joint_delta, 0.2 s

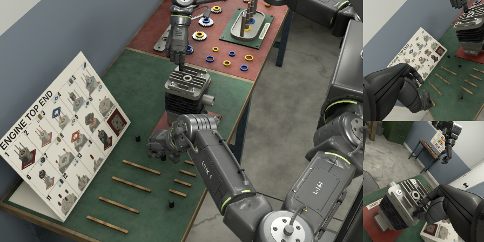R joints 91 30 -93 67 129 -74 -73, 566 -83 1044, 0 4 -100, -25 97 4, 3, tips 9 27 105, 16 48 106, 6 38 58, -8 35 52, -18 34 47. L joints 120 83 -116 128 75 -59 35, 453 290 1072, 0 0 -100, -97 26 0, 11, tips 14 -23 91, 14 -56 92, 5 -36 62, -8 -34 55, -18 -33 50. Torso joints 761. Base. Camera 150 930 1954, 26 -63 -73, -92 -38 1

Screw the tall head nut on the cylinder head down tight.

R500500500500500500500497t507512496i499490496m500500499r500500499l500500500 L500500500500500500500499t500500500i500500500m500500499r500500500l500500500 B500500500
